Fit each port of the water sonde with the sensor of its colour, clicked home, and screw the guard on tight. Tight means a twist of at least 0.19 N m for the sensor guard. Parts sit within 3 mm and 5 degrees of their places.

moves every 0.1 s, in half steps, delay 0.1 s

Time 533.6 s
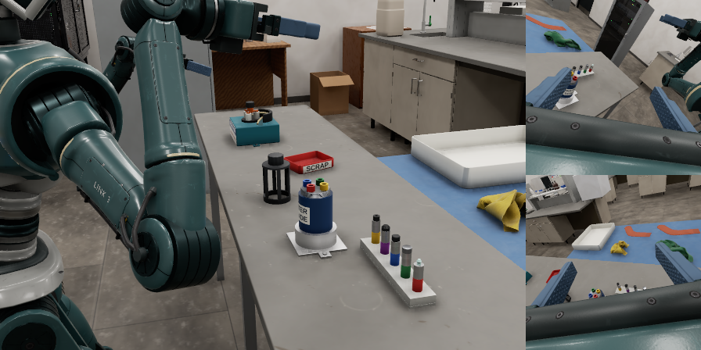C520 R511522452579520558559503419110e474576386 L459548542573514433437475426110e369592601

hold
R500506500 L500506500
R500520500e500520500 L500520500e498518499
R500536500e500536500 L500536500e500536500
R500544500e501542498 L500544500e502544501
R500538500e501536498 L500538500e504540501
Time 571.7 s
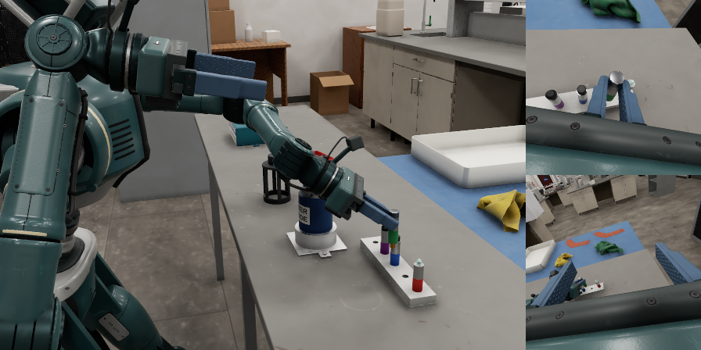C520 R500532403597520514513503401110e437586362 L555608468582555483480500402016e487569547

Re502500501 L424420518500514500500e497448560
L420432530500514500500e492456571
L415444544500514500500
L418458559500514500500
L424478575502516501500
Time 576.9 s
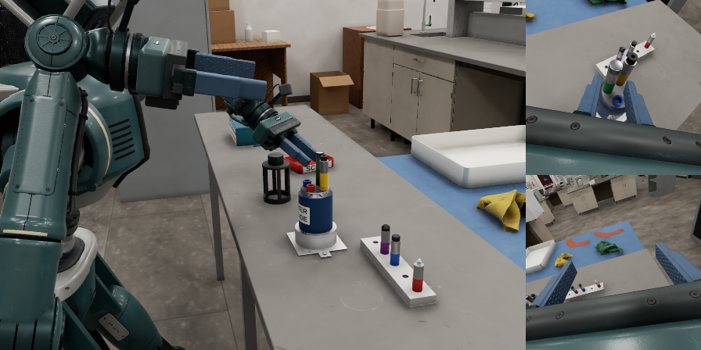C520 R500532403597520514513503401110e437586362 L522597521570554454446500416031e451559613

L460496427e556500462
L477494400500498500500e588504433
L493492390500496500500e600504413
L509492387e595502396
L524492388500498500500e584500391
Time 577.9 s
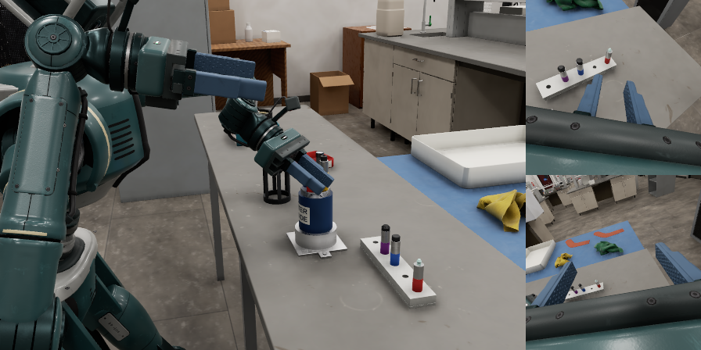C520 R500532403597520514513503401110e437586362 L527595475572555458450500414031e482560574

L588542443e514528431
L590556460500498497500e510532437
L590566473500498497500e506534442
L583570482500498500500
L572568487500498500500
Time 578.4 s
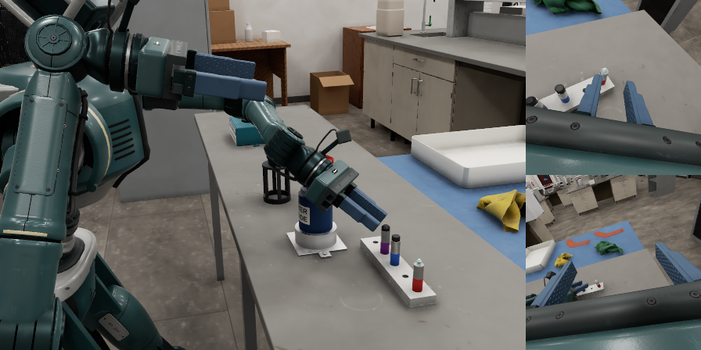C520 R500532403597520514513503401110e437586362 L551608460574554459452500412031e486567555

L549554492
L528538496
L513520502
hold
hold
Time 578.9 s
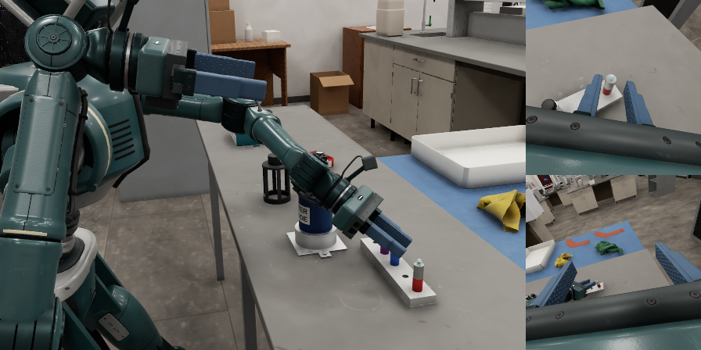C520 R500532403597520514513503401110e437586362 L560619458574554460452500412031e486574546

hold
L507514498
L515526494
L523540490
L524542488
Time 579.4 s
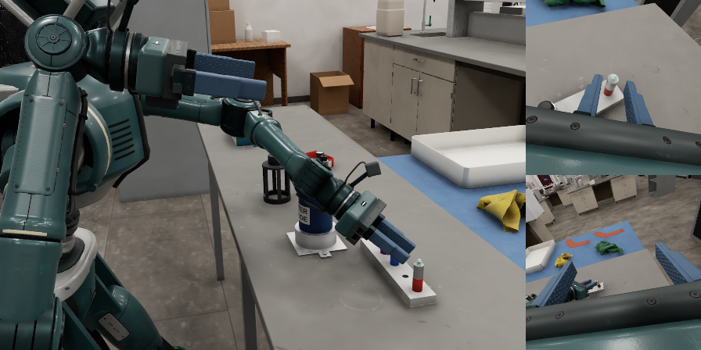C520 R500532403597520514513503401110e437586362 L561621458574554460452500412031e485576545

L520536490
L513522492
L505510496
L503504500
L502500501
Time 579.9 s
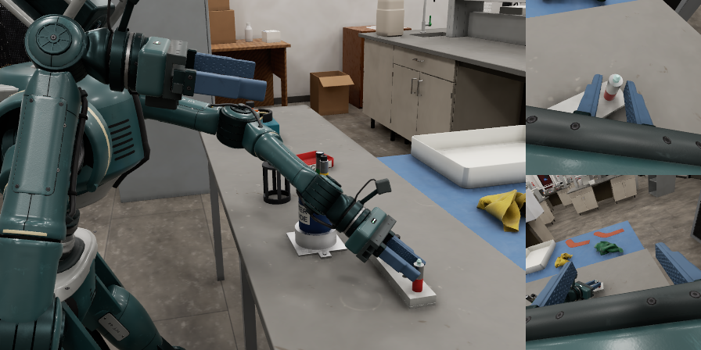C520 R500532403597520514513503401110e437586362 L566629456574554460452500412031e484580538

hold
L500500500500500500469
L500500500
hold
hold
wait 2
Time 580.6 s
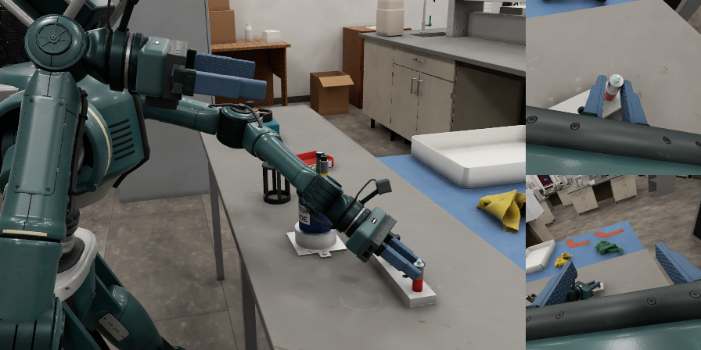C520 R500532403597520514513503401110e437586362 L566629456574554460452500412018e484580538

hold
hold
L500498500
L500492500
L500480500
L499464502
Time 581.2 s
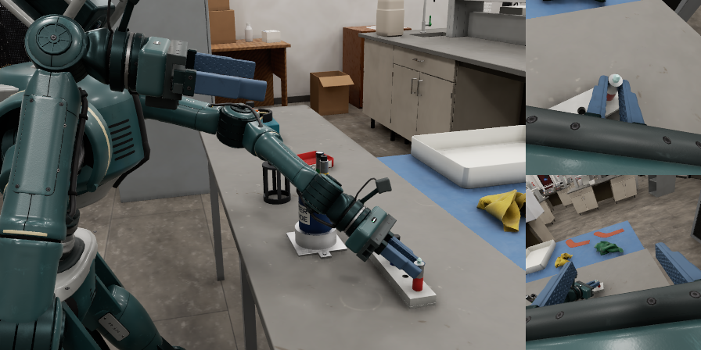C520 R500532403597520514513503401110e437586362 L566628456574554460452500412016e484580538

L495448504e510466517
L485432506500498500500e510454530
L470420510
L455412516500498500500
L446408522500498500500
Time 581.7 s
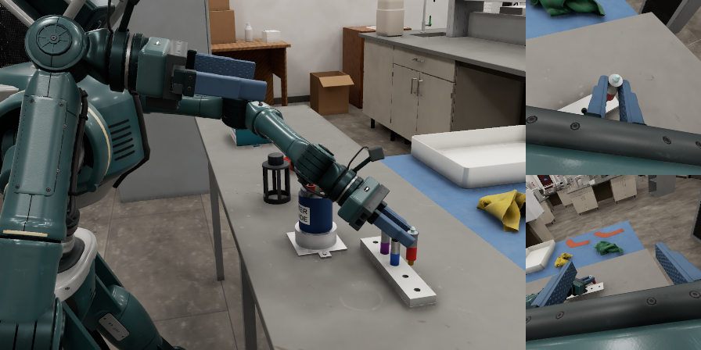C520 R500532403597520514513503401110e437586362 L561612457574554461453500412016e486571544

L439414532500496500500
L434424538e498452559
L427436550500496500500e492456567
L424450561e488468573
L423468572500498500500e480478583
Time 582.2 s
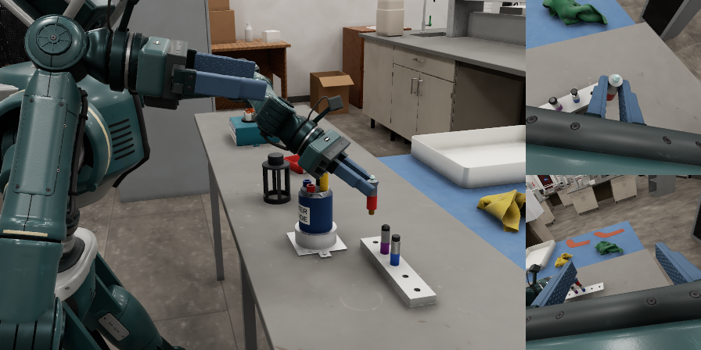C520 R500532403597520514513503401110e437586362 L546593466576553463456500410016e486559560

L426482579500496500500
L427498588
L433504592500496500500
L443512597e453506592
L451514598500496503500e446504589
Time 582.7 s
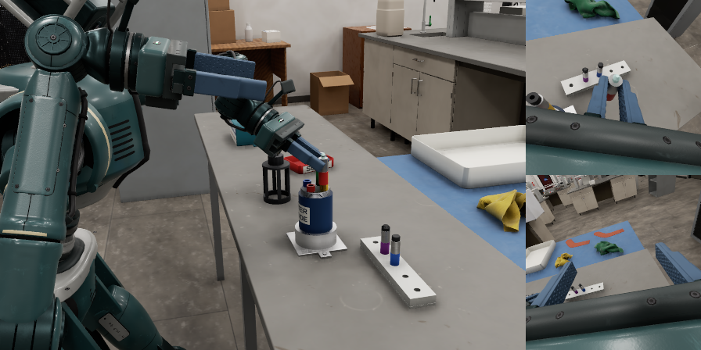C520 R500532403597520514513503401110e437586362 L527588487577553465458500409016e479557582

L464514595e438506589
L477512588500498500500e436508579
L498510563500498500500e451502556
L514510535
L522508511
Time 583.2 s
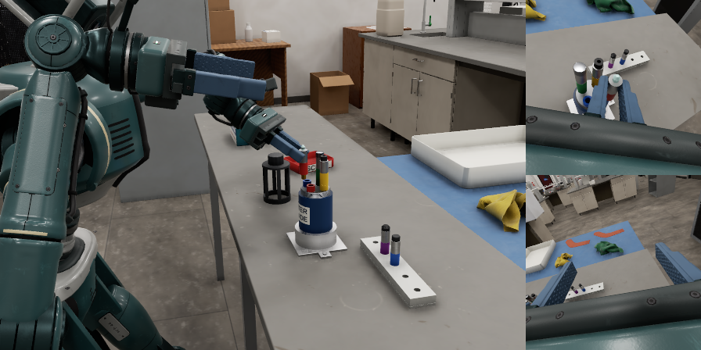C520 R500532403597520514513503401110e437587362 L519591510577554466460500408016e464558602

L521504498
L511504496
hold
hold
L498504499
L500510497
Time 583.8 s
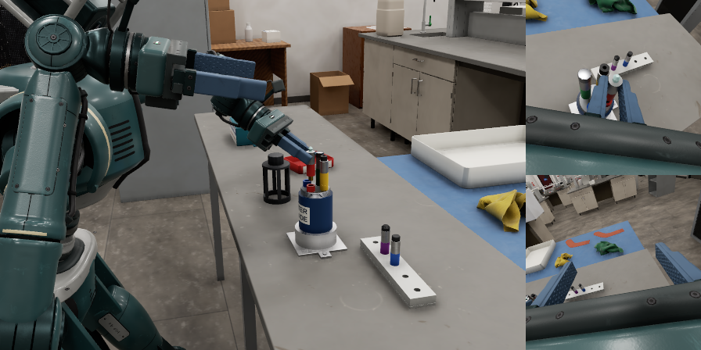C520 R500532403597520514513503401110e437586362 L523592511577554467460500408016e464558602

L500514497
L500516500
L500516500
L500520500
L503524500502500501500
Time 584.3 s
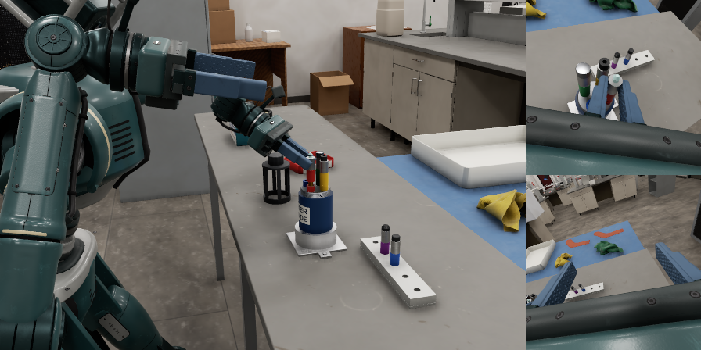C520 R500532403597520514513503401110e437586362 L523596510577554467460500408016e464561602

L504526498502500504500
L507530498
L508538496502498507500e510504490
L507540498e508506493
L508540496504500511500
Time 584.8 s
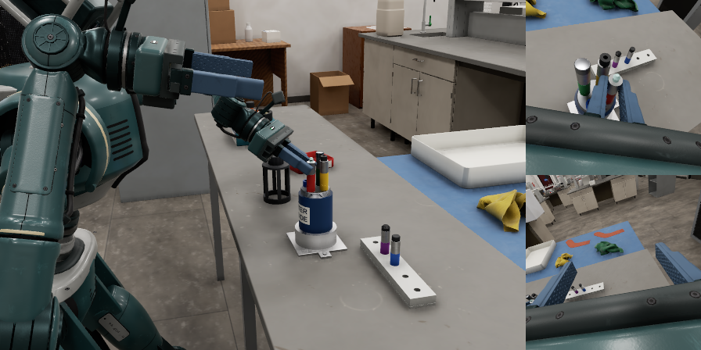C520 R500531403597520514513503401110e437586362 L523598510578553467461501408017e465563602

hold
hold
L504526498501500508500
L501514498501500506500
L500506500500500503500
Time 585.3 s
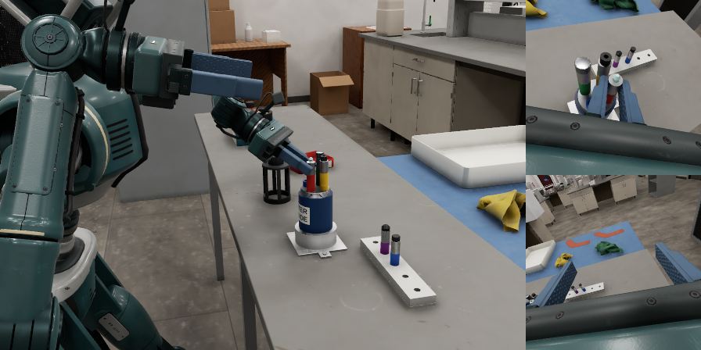C520 R500531403597520514513503401110e437587362 L523598510578553467461501408016e465562601

L498498499
hold
L498498499499502502500
hold
hold
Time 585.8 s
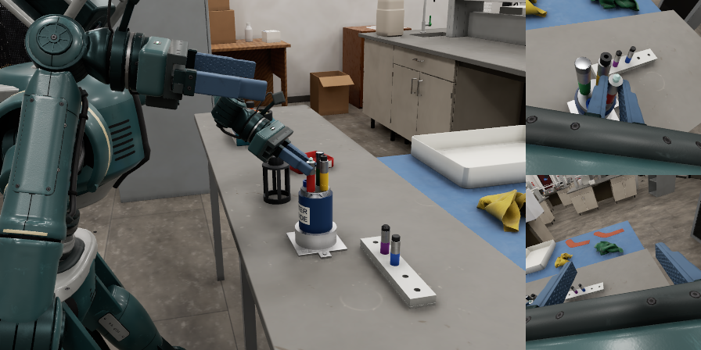C520 R501531403597520514513503401110e437586362 L523598510578553467461500408016e465563602

L498498499500500500515
hold
hold
hold
L499500502
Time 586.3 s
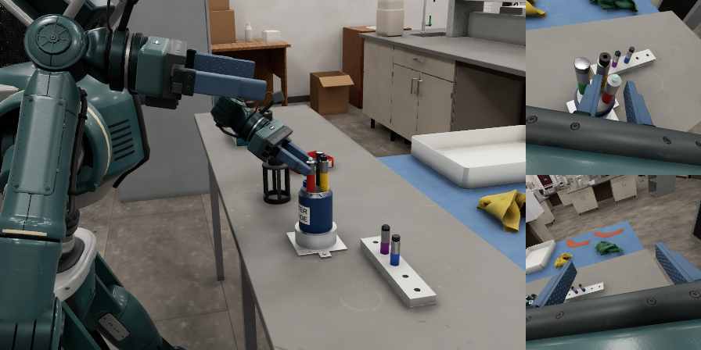C520 R500531403597520514513503401110e437586362 L522598510578553467461500408031e464562602

L491498506
L480496507
L464494508502498501500
L453494500502496501500e501490498
L454494471500492500500
